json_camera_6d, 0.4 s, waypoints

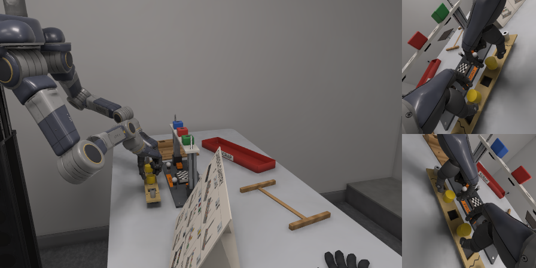R -206 160 1255, 2 96 28, 66 -23 71, 43, tips 15 18 124, 24 75 125, 6 75 126, -10 40 66, -21 39 60. L -230 128 1363, 3 96 29, -94 -7 33, 43, tips 15 -17 125, 24 -75 126, 6 -75 126, -10 -40 66, -22 -39 59. Base. Camera 1340, -2 -96 -29
{"right": {"position": [-0.206, 0.160, 1.255], "rotation": [-0.749, -0.170, 0.640, 0.662, -0.227, 0.715], "gripper": 0.043, "thumb": [0.015, 0.018, 0.124], "index": [0.024, 0.075, 0.125], "middle": [0.006, 0.075, 0.126], "ring": [-0.010, 0.040, 0.066], "little": [-0.021, 0.039, 0.060]}, "left": {"position": [-0.230, 0.128, 1.363], "rotation": [-0.335, 0.283, -0.899, -0.942, -0.075, 0.328], "gripper": 0.043, "thumb": [0.015, -0.017, 0.125], "index": [0.024, -0.075, 0.126], "middle": [0.006, -0.075, 0.126], "ring": [-0.010, -0.040, 0.066], "little": [-0.022, -0.039, 0.059]}, "base": [0.000, 0.000, 0.000]}

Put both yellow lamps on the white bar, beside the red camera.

{"right": {"position": [-0.205, 0.171, 1.258], "rotation": [-0.749, -0.170, 0.640, 0.662, -0.228, 0.714], "gripper": 0.030, "thumb": [0.015, 0.024, 0.124], "index": [0.024, 0.068, 0.125], "middle": [0.006, 0.067, 0.125], "ring": [-0.010, 0.040, 0.066], "little": [-0.022, 0.040, 0.059]}, "left": {"position": [-0.231, 0.139, 1.366], "rotation": [-0.334, 0.283, -0.899, -0.942, -0.075, 0.327], "gripper": 0.028, "thumb": [0.015, -0.024, 0.125], "index": [0.023, -0.065, 0.126], "middle": [0.006, -0.065, 0.126], "ring": [-0.010, -0.040, 0.066], "little": [-0.021, -0.039, 0.058]}, "base": [0.000, 0.000, 0.000]}
